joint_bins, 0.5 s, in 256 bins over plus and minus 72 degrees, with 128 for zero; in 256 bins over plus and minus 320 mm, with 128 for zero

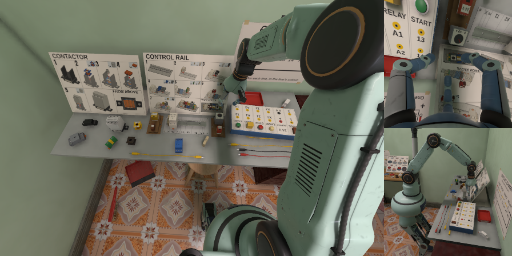R joints -4 27 96 8 48 -72, 516 65 134, 4 11 -99, 32 94 12, 58, tips 0 -37 147, 32 19 146, -32 18 146. Torso joints 288. Base. Camera 39 213 673, 51 2 -86, 4 -100 0

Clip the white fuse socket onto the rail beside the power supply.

156 136 114 140 135 111 104 128 128 128 128 128 128 128 128 128 128 128 128 128
